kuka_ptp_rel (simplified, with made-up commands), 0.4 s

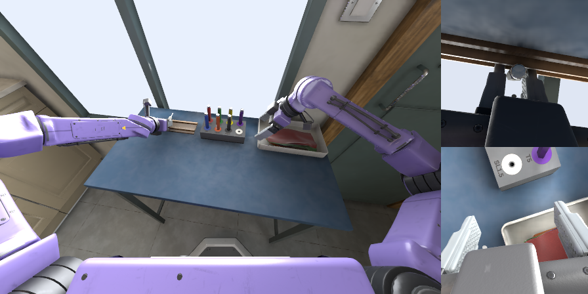R joints 88 57 102 104 -55 -86 -1, 545 -163 109, 23 44 -87, 94 -32 9, 93. L joints 127 44 29 103 -134 -26 -82, 661 260 26, 78 -13 -62, 16 99 0, 23. Torso joints 609. Base. Head 0 52. Camera 125 0 518, 62 0 -79, 0 -100 0

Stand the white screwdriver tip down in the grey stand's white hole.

L: PTP_REL {A1 -0.14, A2 -0.01, A3 0.04, A4 -0.11, A5 -0.09, A6 0.04, A7 0.03}
L: GRIP(0.3)
